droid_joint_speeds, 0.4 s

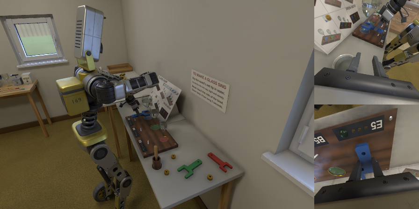R joints 88 -6 -121 99 66 -71 128, 354 53 74, 32 -8 -95, 24 97 0, 29. L joints 69 71 -103 69 -21 76 -120, 401 345 131, 1 -87 -50, -100 -1 0, 35. Torso joints 462. Base. Camera -189 -976 746, 51 72 -46, 80 -60 -5

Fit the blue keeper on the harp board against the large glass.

[0.00, 0.01, 0.00, -0.01, 0.00, 0.01, -0.02, 0.84, 0.00, 0.00, 0.00, 0.00, 0.00, 0.00, 0.00, 0.68, 0.000, 0.000, 0.000, 0.000]
